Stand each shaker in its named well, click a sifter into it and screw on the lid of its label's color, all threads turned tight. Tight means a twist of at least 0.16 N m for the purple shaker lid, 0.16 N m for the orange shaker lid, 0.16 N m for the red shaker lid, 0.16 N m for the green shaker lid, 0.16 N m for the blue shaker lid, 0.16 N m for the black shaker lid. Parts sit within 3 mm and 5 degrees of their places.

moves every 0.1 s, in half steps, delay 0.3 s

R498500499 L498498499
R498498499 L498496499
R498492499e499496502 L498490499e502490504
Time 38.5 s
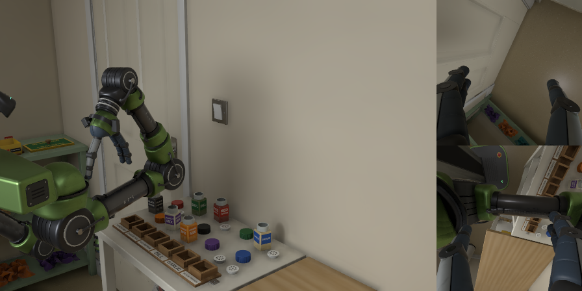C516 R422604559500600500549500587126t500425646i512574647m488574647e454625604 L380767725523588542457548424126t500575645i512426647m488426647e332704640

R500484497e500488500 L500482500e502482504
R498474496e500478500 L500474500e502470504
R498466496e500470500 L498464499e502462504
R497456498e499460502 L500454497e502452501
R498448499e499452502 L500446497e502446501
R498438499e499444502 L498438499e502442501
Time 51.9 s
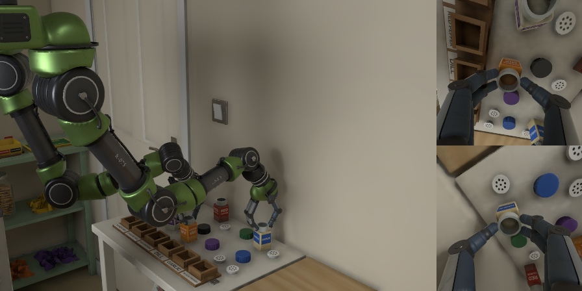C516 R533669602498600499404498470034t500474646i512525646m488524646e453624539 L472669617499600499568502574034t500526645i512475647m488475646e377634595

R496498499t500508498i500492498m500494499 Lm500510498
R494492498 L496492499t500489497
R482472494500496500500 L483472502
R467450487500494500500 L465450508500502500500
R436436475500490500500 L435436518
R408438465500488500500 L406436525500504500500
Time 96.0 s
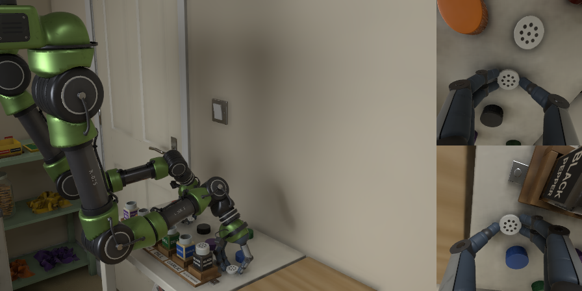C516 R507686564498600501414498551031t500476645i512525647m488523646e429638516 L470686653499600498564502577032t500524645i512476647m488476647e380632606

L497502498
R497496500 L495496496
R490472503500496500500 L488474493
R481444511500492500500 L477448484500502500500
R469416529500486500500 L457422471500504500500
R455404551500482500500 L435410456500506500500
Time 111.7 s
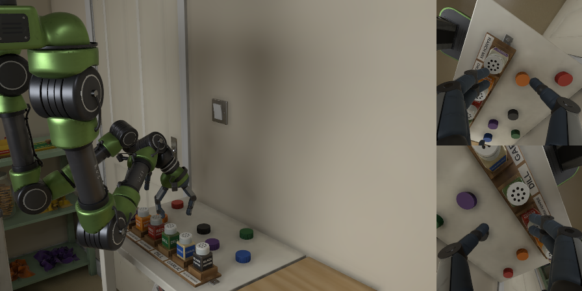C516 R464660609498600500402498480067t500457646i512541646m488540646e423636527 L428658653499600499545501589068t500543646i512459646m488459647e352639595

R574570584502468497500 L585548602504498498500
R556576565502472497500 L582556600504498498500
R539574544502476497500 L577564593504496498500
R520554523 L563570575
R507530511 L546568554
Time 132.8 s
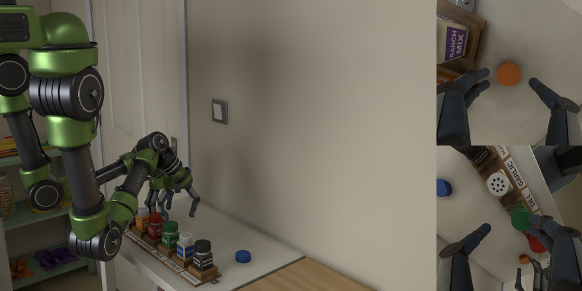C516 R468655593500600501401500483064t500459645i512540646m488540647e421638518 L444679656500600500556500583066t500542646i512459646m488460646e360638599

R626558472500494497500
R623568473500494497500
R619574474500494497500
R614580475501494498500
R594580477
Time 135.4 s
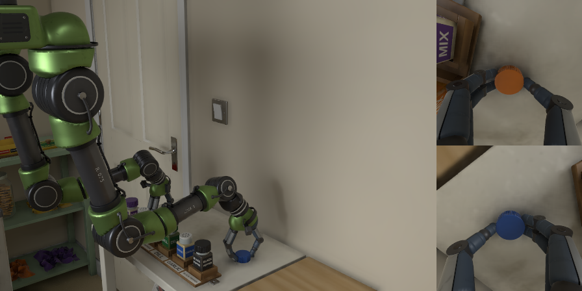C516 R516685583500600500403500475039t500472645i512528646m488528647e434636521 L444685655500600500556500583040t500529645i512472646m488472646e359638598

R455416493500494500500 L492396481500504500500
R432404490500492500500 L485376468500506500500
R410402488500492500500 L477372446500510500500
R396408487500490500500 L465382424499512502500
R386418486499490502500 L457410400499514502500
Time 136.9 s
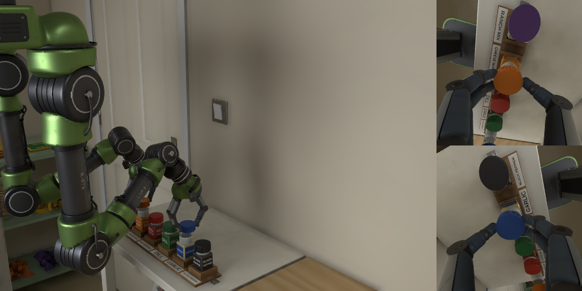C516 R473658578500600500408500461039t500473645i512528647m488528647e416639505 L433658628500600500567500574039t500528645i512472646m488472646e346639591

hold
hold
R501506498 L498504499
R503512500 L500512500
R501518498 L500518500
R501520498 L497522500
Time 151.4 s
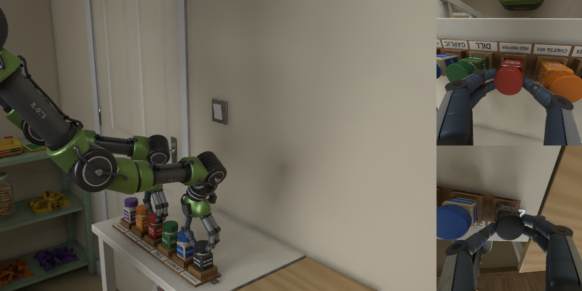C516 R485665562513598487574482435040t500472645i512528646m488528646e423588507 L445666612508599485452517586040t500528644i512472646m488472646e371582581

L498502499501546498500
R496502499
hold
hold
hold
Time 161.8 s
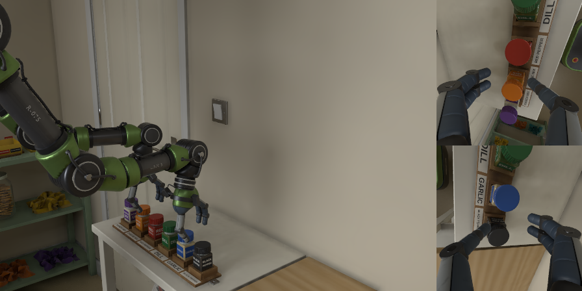C516 R479657570515595529543467584062t500459646i512539646m488538646e415591509 L439657621518597517431525432062t500540646i512461646m488461646e363585587

R481496521483350492500 L481498518493350499500
R484496518491350493500 L483496515496350499500
R484498513495348496500 L486498512498350499500
R489498511498350496500 L490498510498350499500
R491498508500348497500 L492498507500350497500
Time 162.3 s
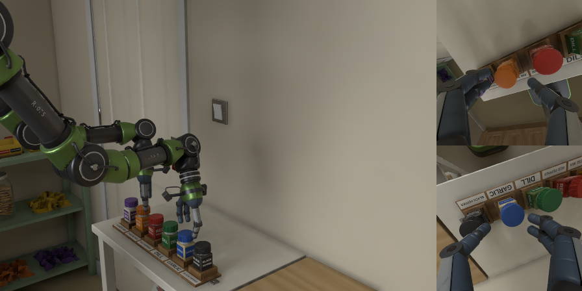C516 R475657576490598516448481584062t500459646i512539646m488538646e415588516 L435657626496599517522517404062t500540646i512461646m488461646e359587590

R495498506500356497500 L496498505500358497500
R498498503500396497500 L499498502500396497500
R500498500501440496500
R498498499501476498500
hold
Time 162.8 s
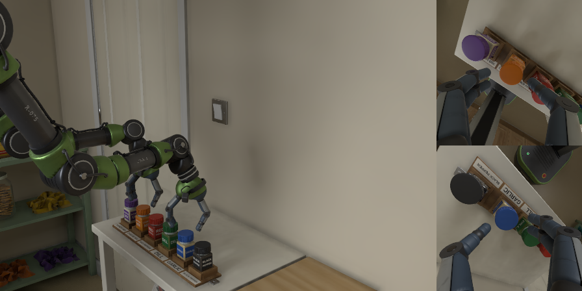C516 R472657578483599499401483498062t500459646i512539646m488538646e409592511 L433657628484599505594517469062t500540646i512461646m488461646e351592586

R498498499
hold
R500502497t500504500i500496500m500496500 L497502498t500496500i500504500m500504500
R498520496t500512500i500488500m500488500 L497518498t500488500i500512500m500512500
R499538494503500500500t500512500 L497538498t500488500
R498546496t500504499i500497500m500498500 L498544499t500496500i500503500m500503500
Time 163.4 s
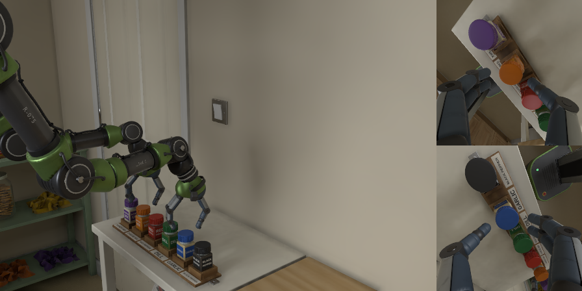C516 R472657578485599495405484473062t500459646i512539646m488538646e409593510 L433657628484599501599516494062t500540646i512461646m488461646e350593585

R500538497t500505499i500496500m500496500 L498538499t500495499i500504500m500504500
R498526499500500500500t500506498i500495499m500495499 L498524499t500494498i500504499m500504499
Rt500508499i500494499m500494499 L497512500t500493498i500506499m500505499
Rt500507499i500494499m500494499 L496508499t500493499i500507499m500506499
R497506498500504500500t500507499i500493499m500493499 L496508499502504501500t500493499i500508499m500507499
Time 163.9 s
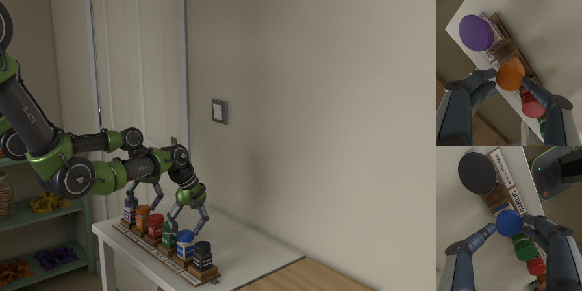C516 R472663578485599496405484473043t500470645i512530646m488530646e409593509 L433663628484599501599516494043t500530646i512470646m488470646e350593585

R498508496500528500500t500508499i500492499m500492499 L497508498502526501500t500492499m500508499
R498508496500556500500t500509498 L495508496502556501500t500491498i500508498
R497508495499594502500t500510498i500491498m500491498 L495508496500594500500
R497508495499624502500 L494508495499624502500t500490498i500510498m500509498
R497508495499642502500t500511497i500490498m500490498 L494508495499642502500t500489497i500510498m500510498
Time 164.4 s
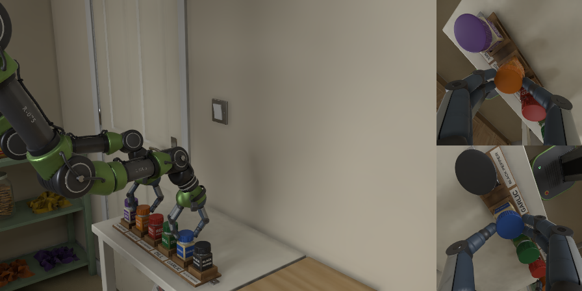C516 R473664578485599497404485476040t500472645i512529646m488529646e409593510 L433664628485599502598516491040t500528645i512471646m488471646e351593585

R495508493500652500500 L492508497499652502500
R495508493498654499500t500513497i500489498m500489498 L492508497497654500500t500487497i500512498m500511498
R494508495497656500500 L493508499497656500500
R495508496497656500500 L493508499497656500500
R495508496498656503500 L493508499499656502500
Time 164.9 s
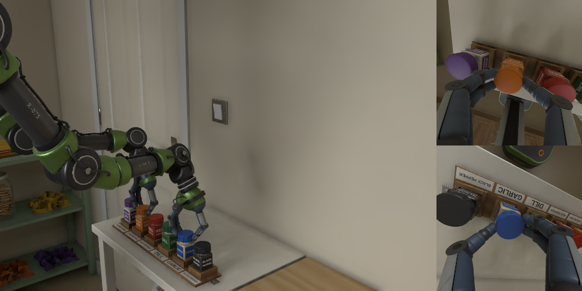C516 R473665577486599509415483551039t500472644i512529646m488528646e412589515 L433665628490599514563517424040t500528644i512471646m488471646e355589589

R494506498498656503500 L494506501499656502500
R494506498498656503500 L494508501498656503500
R496508499499656502500 L494508501499656504500
R494508501499656502500 L496506502500656503500
R496508502500656503500 L496508502500656503500
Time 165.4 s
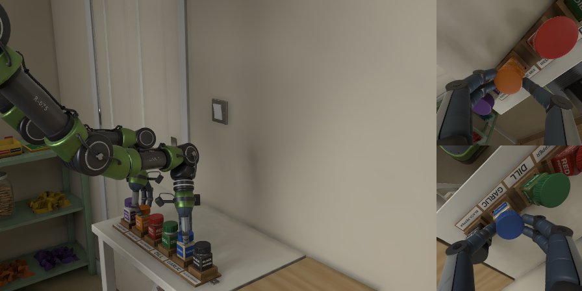C516 R472665577501599517503483599039t500472644i512528646m488528646e419583522 L432665628507598516465517408039t500528644i512472646m488472646e363583593

R496506502500656503500 L498508503500656503500
R499506502500656503500 L499508502500656503500
R499508502502656501500 L499508502502656501500
R499508502502656501500 L500508500502656501500
R499508502502656501500 L502508501502656501500
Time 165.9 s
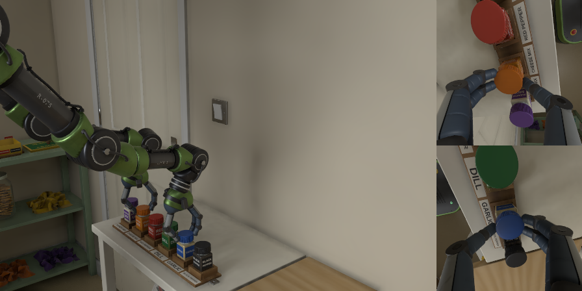C516 R472665578515599507587484546039t500472644i512528646m488528646e423581522 L432665628517599502403517485039t500528644i512472646m488472646e367581592

R502508501502656501500 L503508500502656501500
R502508501503654500500 L501508498503654500500
R500506500503640500500 L501508498503640500500
R501506498503620500500 L501506498503620500500
R501506498503582500500 L500506497503582500500
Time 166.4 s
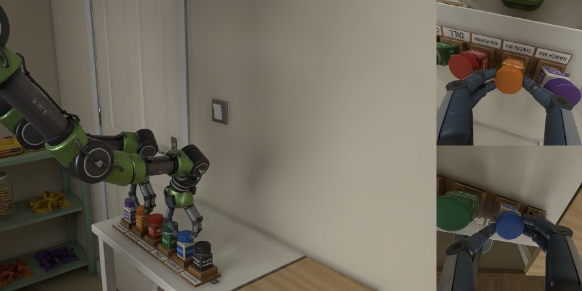C516 R472665578514599490583483447039t500472644i512528646m488528646e420586515 L432665629510599486439517577039t500528644i512472646m488472646e362586587

hold
hold
R498506496
R498506496500502500500
hold
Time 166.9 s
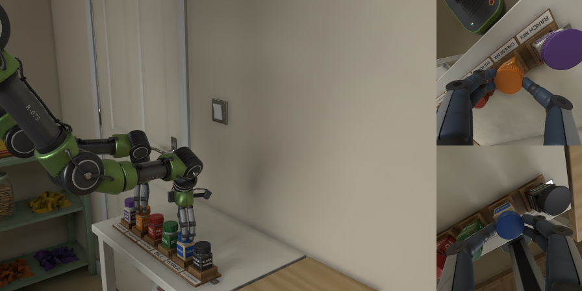C516 R472665578504599485526484405039t500472644i512528646m488528646e414591510 L433665629499599485507516599039t500528644i512472646m488472646e356591584

Rt500510498i500491498m500491498 Lt500490498i500509498m500508498
R498504496t500503499i500497499m500497499 L497504498t500497499i500503499m500503499
R500502497t500499500i500501500m500501500 L497502498t500501500i500499500m500499500
R500500497t500498500i500502500m500502500 L497498498t500502500i500498500m500498500
R498496499500496500500t500497500i500503500m500503500 L497494498500494500500t500503500i500497500m500497500
R497486498500472500500t500496500i500504500m500504500 L497486498500472500500t500504500i500496500m500496500
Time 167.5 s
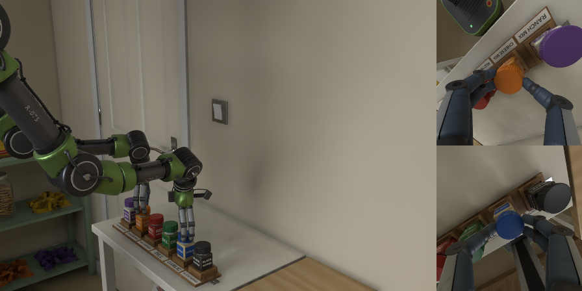C516 R472665578504599485523485404040t500471644i512529646m488529646e414591509 L433665629499599485510515598041t500529644i512471646m488471646e355591583

R495478496500444500500i500504500 L494478498500442500500
R494478495500406500500m500503500 L494480498500406500500i500497500m500497500
R495486496500378500500t500498501 L494486498500378500500t500502500
R495492496500358500500 L494492498500360500500t500502501
R494496498500350500500 L496496499500350503500
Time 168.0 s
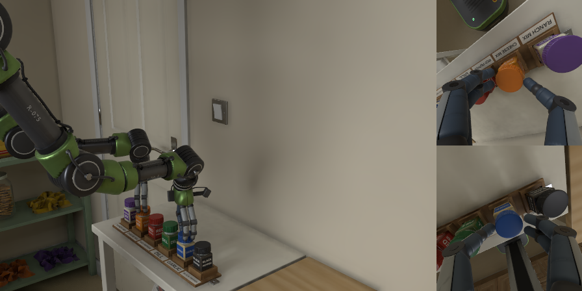C516 R472664578506599486540485409049t500467644i512533646m488533646e414591510 L432663628501599484491516598049t500533644i512467646m488467646e355591583

R494498498500346503500t500499500 L496498499500348503500
R495498496500346503500 L494498498500346503500
R495498496500346503500 L494498495500346503500
R495496493499346502500 L494496495500346503500
R497496495499346502500 L497496495499346502500
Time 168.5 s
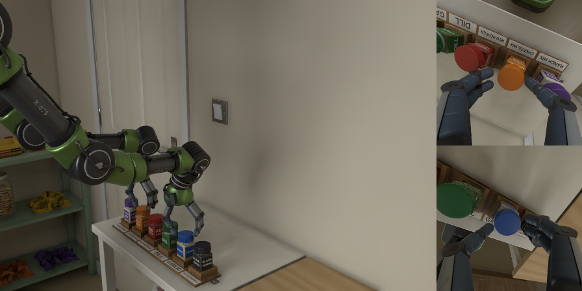C516 R472663578516599495594483472052t500465645i512534646m488534646e419586515 L432662628513599490420517557053t500535645i512466646m488466646e362586587

R498496493497346500500 L497498495499346502500
R498498496497346500500 L498498496499346502500
R501498496497346500500 L498498496499346502500
R501498496497346500500 L498498496499346502500
R501498496497346500500 L498498496497346500500
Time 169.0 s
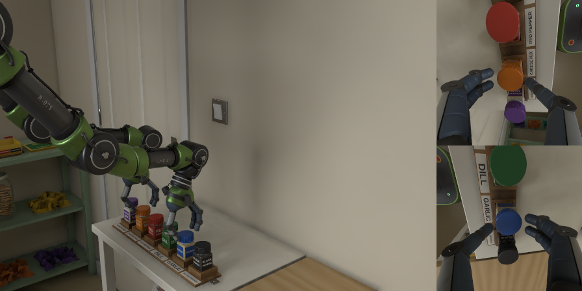C516 R472663577510599513563484576053t500464645i512534646m488534646e421582521 L432662628514599508416516449053t500536645i512466646m488466646e366582592

R499498494497346500500 L499498494497346500500
R500498497498344499500 L501496496498346499500
R500498497498344499500 L500498497498346499500
R501498498500346497500 L501498498498346499500
R503502500500346497500 L501502498498346499500
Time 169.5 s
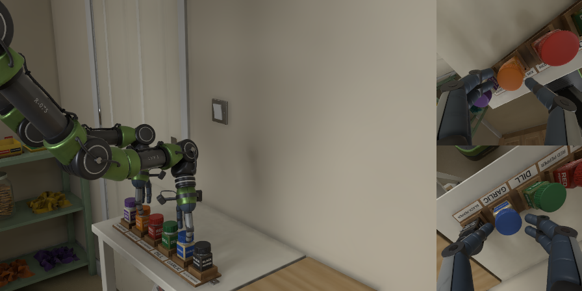C516 R472663577494599515465484592053t500464645i512534646m488534646e417585520 L433662628500599516503516401053t500536645i512466646m488466646e361585592

R502506501500348497500 L501506498498350499500
R502508501500362497500 L501508498500362497500
R502508501501382496500 L501508498500384497500
R501506498501422496500 L501506498500420497500
hold
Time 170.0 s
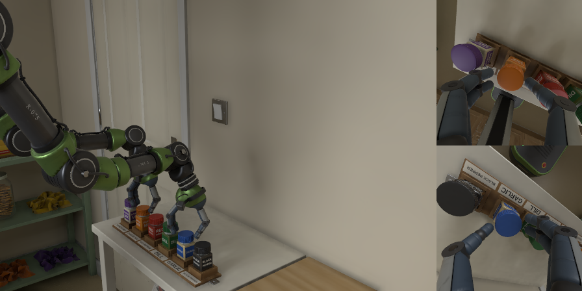C516 R472663578484599504405483525053t500464645i512534646m488534646e411591513 L433663628486599509582517445053t500536645i512466646m488466646e353591588

R500500497501482498500
R498498499500494500500
R498498499
hold
R498500499t500504500i500496500m500496500 Lt500496500i500504500m500504500
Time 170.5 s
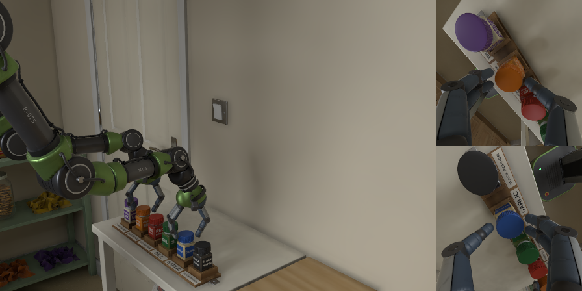C516 R473664578486599496405485472053t500464645i512534646m488534646e409593509 L433664628485599501599515495053t500536645i512466646m488466646e350593585

R496502499t500510500i500495500m500495500 L498502499t500495500i500505500
R496506499500500503500t500505500 L496508499502500501500t500495500m500504500
R496506499t500505500i500495500m500495500 L497508500t500495500i500505500m500504500
R496506499t500499500i500495500m500500501 L498506499t500495500i500505500m500504500
R496506499500500500500t500503500i500499500m500499500 L498504499t500501500i500500501m500504500
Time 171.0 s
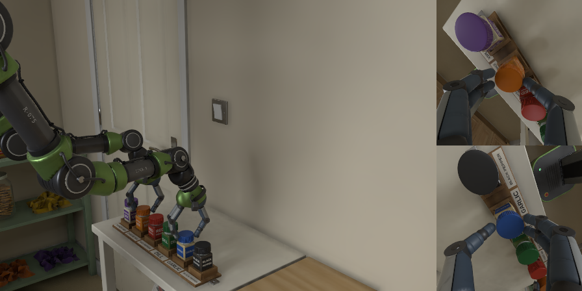C516 R473665578486599495405485472044t500470645i512531646m488531646e409593510 L433664628485599501599515495046t500532645i512469646m488469646e350593585

R496504499500504500500t500509498i500495499m500494499 L497504498500504500500t500497499i500502499m500502500
R498502499500528500500t500515496i500492498m500490497 L497504498500528500500t500491498i500507498m500506499
R498502499500556500500t500515495i500490497m500489497 L497502498500556500500t500485496i500511497m500509498
R498502496500590500500t500515496i500489497m500488497 L497500498500590500500t500485496i500512497m500510497
R498502496500616500500 L495500496500616500500i500513497m500511497
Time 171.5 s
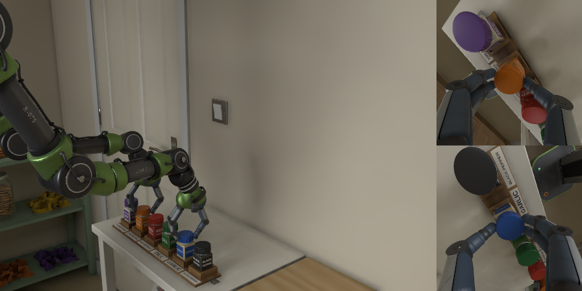C516 R473665578485599496405484473041t500471645i512529646m488529647e409593510 L433666628484599501599516494042t500530645i512471647m488471646e350593585

R497500495500634500500 L495500496500634500500
R495500496498642499500 L497500498498640499500m500510498
R497500498498644499500 L496500499498644499500
R497500498497644500500 L496500499497644500500
R497500498499644502500 L496500499499644502500
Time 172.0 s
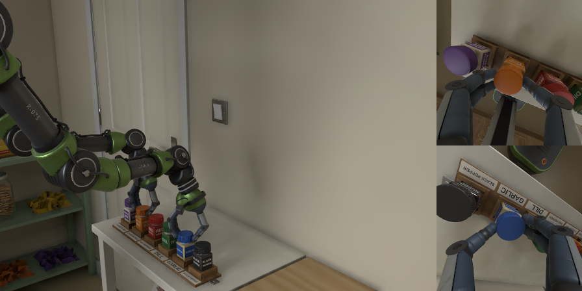C516 R472666577485599507409483538039t500472644i512528646m488529646e411591513 L433666627488599512573517434040t500528645i512471646m488472646e353591588

R495500496499644502500 L496500499499644502500
R494502498499644502500 L494500501499644502500
R494502498499644502500 L494500501499644502500
R496500499499644502500 L494500501499644502500
R496500499500644503500 L496500502500644503500
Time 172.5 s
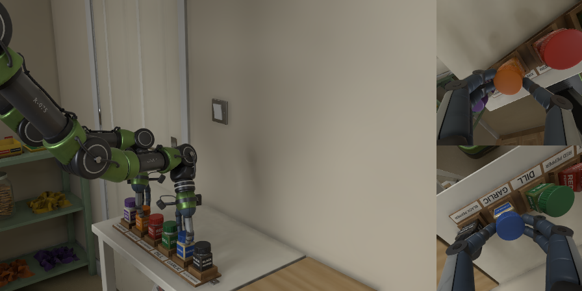C516 R472666577497599516481483597039t500472644i512528646m488529646e417585520 L432666628503599516485517402040t500528645i512471646m488472646e361585592

R497500500502644501500 L498500503502644501500
R497500500502644501500 L499500502502644501500
R496500502502646501500 L499500502502644501500
R497502500502646501500 L499500502502646501500
R499502502502646501500 L499500502502646501500
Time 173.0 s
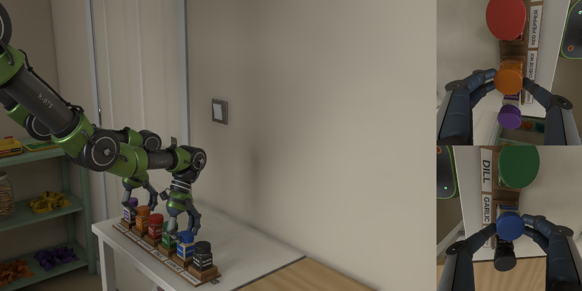C516 R471666578512599511570483569039t500472644i512528646m488529646e422581523 L432666628515599506411516458040t500528645i512471646m488472646e367581593

R499500502502644501500 L499500502502646501500
R499500502503644502500 L500500500503646500500
R499500502504644501500 L500500500503644500500
R500500500503634500500 L500500500503634500500
R500500500503622500500 L500500500503622500500
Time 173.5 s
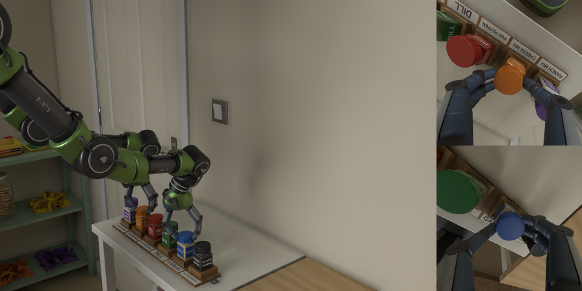C516 R472666578516599495597483480039t500472644i512528646m488529646e421584518 L432666628513599490416517551040t500528645i512471646m488472646e365583589

R500500500503602500500 L500500500504602498500
R500502500503584500500 L500500500502584497500
R500500500501566498500 L500500500501564498500
R500500497501550498500 L500500500501550498500
R500500497501534498500 L500500500501532498500
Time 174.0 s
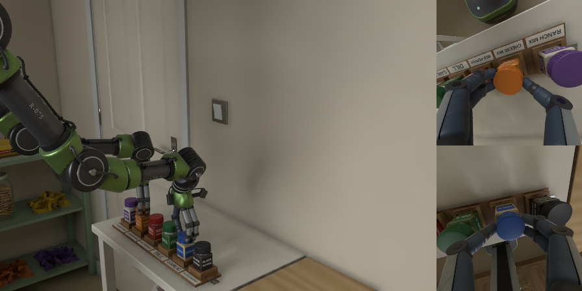C516 R472666578508599486554484418039t500472645i512528646m488529646e416589512 L432666629503599484476516596040t500528645i512471646m488472646e358589585

hold
hold
hold
R498500499
hold
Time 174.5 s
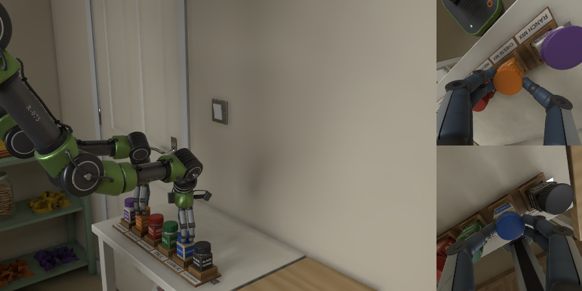C516 R472666578503599485525485404039t500472644i512528646m488529646e414591510 L432666629498599485508515598039t500528645i512471646m488472646e355591583

Rt500510498i500491498m500491498 Lt500490498i500510498m500508498
Rt500503499i500497499m500497499 L498498499t500497499i500503499m500503499
Rt500499500i500501500m500501500 L498498499500504500500t500501500i500499500m500499500
R498498499t500498500i500502500m500502500 Lt500502500i500498500m500498500
R498492499498494499500t500497500i500503500m500503500 L497492498500496500500t500503500i500497500m500497500
R497468498498460499500t500496500i500504500m500504500 L496466499500460500500t500504500i500496500m500496500
R496442499498420499500t500490500i500509500m500508500 L494442501498418499500t500509500i500492500m500491500
R493440502500384500500i500507500 L495440503498384499500
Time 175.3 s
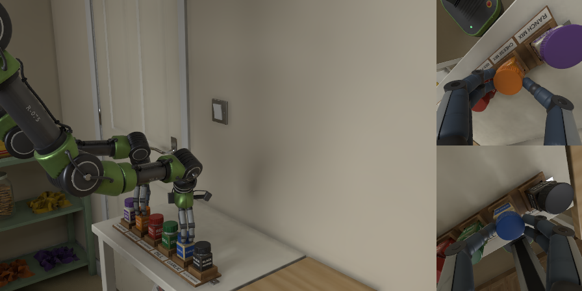C516 R472666578503599485524485404043t500470645i512530646m488530646e414591509 L433666629498599485510515598043t500530645i512470646m488471646e355591583

R491456505500364500500t500494500 L491456505498364499500
R490476510498354499500t500498500 L487476510496354499500
R484490513498352496500t500499501 L483490515492352494500
R482494516497352488500 L481494518490352487500t500501500
R479498517498352483500 L478498518490352480500t500501500
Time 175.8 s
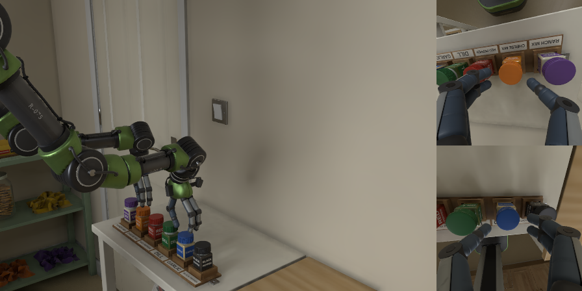C516 R471658579513599489575483437061t500460645i512538646m488538646e416590512 L432658629509599485450517585060t500539645i512462646m488462646e357590585

R476498517502352481500 L475498519495352478500t500501500
R476498517504352485500 L475498519499352482500t500500501
R478498518505350491500 L478498518501352488500t500500501
R481498521501350496500 L480498520502350494500
R483500522494350501500 L481498521498350499500
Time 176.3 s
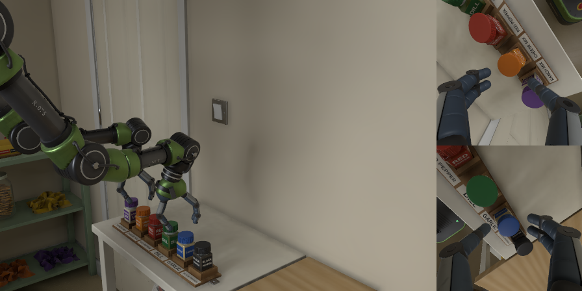C516 R469658583525596509591473530062t500459646i512538646m488538646e416587517 L429657633530595500405530502062t500540645i512461646m488461646e356589588

R483498525488350503500 L480500522493350505500
R482498526482350504500 L480500522484350508500
R479498524476352501500 L481498524478350508500
R480496522480352497500 L481496524476352504500
R480496520485350496500 L481496521477352500500
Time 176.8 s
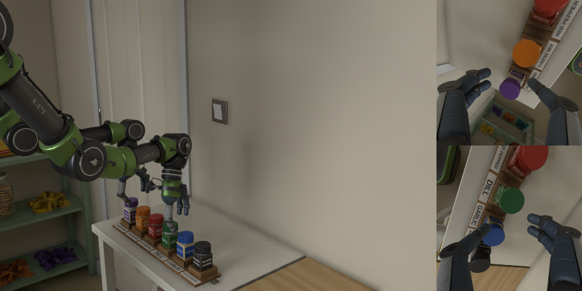C516 R465657588506596526521473594062t500459646i512538646m488538646e414587520 L426657638517595527449532420062t500540646i512461646m488461646e352591589

R481496518492350497500 L482496519485350496500
R483498515497350498500 L483498515492350497500
R487498513500350497500 L486498512497350498500
R490498510500350497500 L490498510498350499500
R494498508500350497500 L494498508498348499500
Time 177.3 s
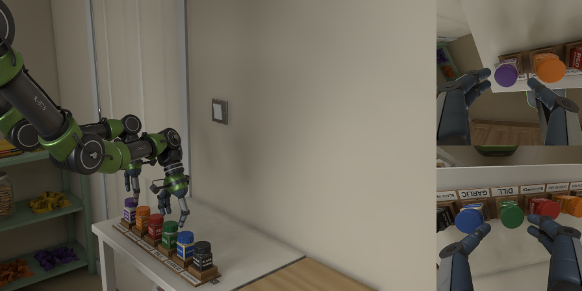C516 R461657593487598512429483568062t500459646i512538646m488538646e411584525 L422657643492598517544519412062t500540646i512461646m488461646e352589594

R496498505500358497500 L496498505500356497500
R499498502501396496500 L499498502500396497500
R500498500502440497500 L501498498500440497500
L500498497501476498500
hold
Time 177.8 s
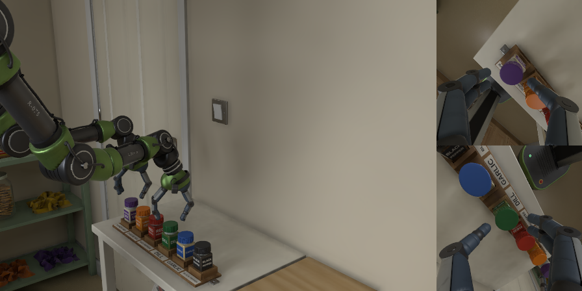C516 R459657595483598495404483476062t500459646i512538646m488538646e407589520 L420657645482598501598519491062t500540646i512461646m488461646e346593591

hold
hold
R498518496t500504500i500496501m500496501 L498518499t500496500i500504500m500504500
R498538496t500512500i500488501m500488501 L498538499t500488500i500512500m500512500
R498544496t500512500m500488500 L498546499t500488500i500512500
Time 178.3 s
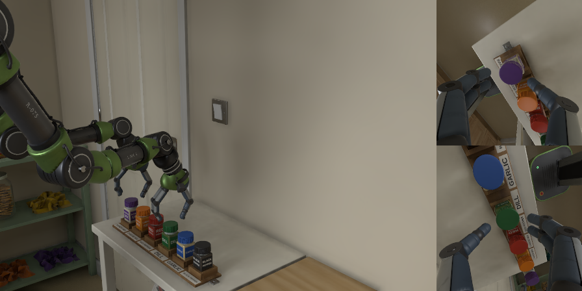C516 R459657595486599493410484460062t500459646i512538646m488538646e406590518 L420657645483598498598518508062t500540646i512461646m488461646e345594590

R498538496t500505500i500498500m500497500 L498540499t500499499i500501500m500501500
R500524497t500505499i500496499m500496499 L498524499t500495499i500504500m500503500
R498514496t500509497i500493498m500493498 Lt500490498i500507499m500507499
Rt500515496i500488497m500487497 L498504499t500484496i500512498m500512498
R498504496500504500500i500488497 L498502496500504500500i500511497
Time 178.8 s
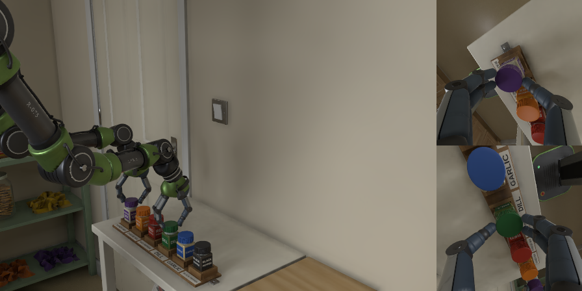C516 R459664594485599493410484460043t500469646i512530647m488530647e407590518 L420664645482598498598518508045t500531645i512469646m488469646e346593590

R498504496500528500500i500488497m500487497 L498502496500526500500t500486496i500512497m500512497
R499504494500556500500m500488497 L498502496500556500500
R498506493500594500500 L497502495500594500500
R498506493500624500500 L497504495500622500500
R498506493500642500500 L497504495500642500500
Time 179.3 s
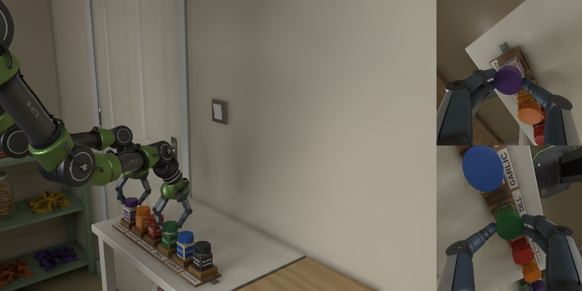C516 R459665594485599494407484466039t500472645i512528646m488528646e407590519 L420665645483598500598517501039t500528645i512472646m488471646e346593590

R498506493500650500500 L495502496500650500500
R496506492499654502500 L495502496500654500500
R495506493499656502500 L494502498499654502500
R495506493497656500500 L496502499499654502500
R494504495497656500500 L494502501499654502500
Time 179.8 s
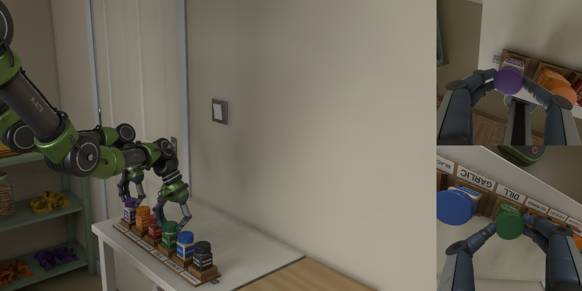C516 R459665594486599509413483547039t500472645i512528646m488528646e409586525 L420665644489598514565518426039t500528645i512472646m488472646e349591594

R494504495497656500500 L494502501499654502500
R494504495499654502500 L494502501499654502500
R495506496500654503500 L496502502500654503500
R494504498500654503500 L496502502500654503500
R494504498500656503500 L498502503500654503500
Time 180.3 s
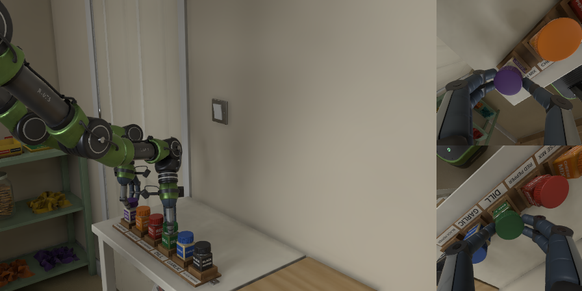C516 R459665594501599517499483599039t500471645i512528646m488528646e415577533 L419665644507598517468518407039t500528644i512472646m488472646e355586598

R496504499500656503500 L498502503502656501500
R496506499500656503500 L499502504502656501500
R497506500500656503500 L500502503503656502500
R497506500502656501500 L500502503504656501500
R498506499502656501500 L502502504503656500500
